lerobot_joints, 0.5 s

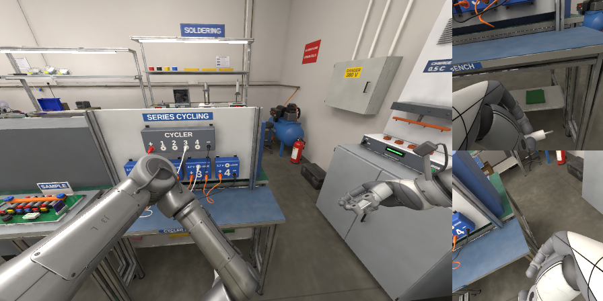R joints 87 126 -95 127 -55 42 -121, 415 -345 1030, 5 82 -58, 77 -40 -50, 10, tips 17 32 122, 18 70 124, 7 47 80, -11 44 72. L joints 93 10 -113 117 -148 81 -8, 434 -74 692, 13 -41 -91, -96 -29 0, 1, tips 17 -35 122, 19 -56 124, 7 -49 67, -11 -47 60. Torso joints 610. Base. Camera 145 -10 1341, 90 -7 -44, -8 -100 0
{"right_j1.pos": 87.5, "right_j2.pos": 125.8, "right_j3.pos": -95.4, "right_j4.pos": 126.8, "right_j5.pos": -55.1, "right_j6.pos": 42.4, "right_j7.pos": -120.6, "right_grip.pos": 10, "right_thumb_x.pos": 16.6, "right_thumb_y.pos": 31.7, "right_thumb_z.pos": 122.1, "right_index_x.pos": 17.8, "right_index_y.pos": 70.1, "right_index_z.pos": 123.8, "right_middle_x.pos": 6.9, "right_middle_y.pos": 46.8, "right_middle_z.pos": 79.7, "right_ring_x.pos": -10.6, "right_ring_y.pos": 43.7, "right_ring_z.pos": 71.5, "left_j1.pos": 93.1, "left_j2.pos": 10.2, "left_j3.pos": -113.2, "left_j4.pos": 116.8, "left_j5.pos": -148.4, "left_j6.pos": 81.0, "left_j7.pos": -8.1, "left_grip.pos": 1, "left_thumb_x.pos": 17.1, "left_thumb_y.pos": -35.0, "left_thumb_z.pos": 122.0, "left_index_x.pos": 19.5, "left_index_y.pos": -55.9, "left_index_z.pos": 124.3, "left_middle_x.pos": 6.8, "left_middle_y.pos": -48.8, "left_middle_z.pos": 67.2, "left_ring_x.pos": -11.0, "left_ring_y.pos": -46.5, "left_ring_z.pos": 59.9, "t1.pos": 610.4, "forward.pos": 0.0, "left.pos": 0.0, "turn_left.pos": 0.0}

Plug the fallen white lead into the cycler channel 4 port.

{"right_j1.pos": 87.5, "right_j2.pos": 125.8, "right_j3.pos": -95.3, "right_j4.pos": 126.8, "right_j5.pos": -55.1, "right_j6.pos": 42.5, "right_j7.pos": -120.6, "right_grip.pos": 10, "right_thumb_x.pos": 16.9, "right_thumb_y.pos": 31.4, "right_thumb_z.pos": 122.0, "right_index_x.pos": 17.7, "right_index_y.pos": 70.1, "right_index_z.pos": 124.1, "right_middle_x.pos": 6.8, "right_middle_y.pos": 47.0, "right_middle_z.pos": 79.9, "right_ring_x.pos": -10.6, "right_ring_y.pos": 43.6, "right_ring_z.pos": 70.9, "left_j1.pos": 93.2, "left_j2.pos": 10.2, "left_j3.pos": -113.2, "left_j4.pos": 116.8, "left_j5.pos": -148.4, "left_j6.pos": 81.0, "left_j7.pos": -8.1, "left_grip.pos": 0, "left_thumb_x.pos": 21.2, "left_thumb_y.pos": -49.4, "left_thumb_z.pos": 116.8, "left_index_x.pos": 22.7, "left_index_y.pos": -41.7, "left_index_z.pos": 115.2, "left_middle_x.pos": 6.7, "left_middle_y.pos": -48.5, "left_middle_z.pos": 66.8, "left_ring_x.pos": -11.0, "left_ring_y.pos": -46.5, "left_ring_z.pos": 60.0, "t1.pos": 610.4, "forward.pos": 0.0, "left.pos": 0.0, "turn_left.pos": 0.0}
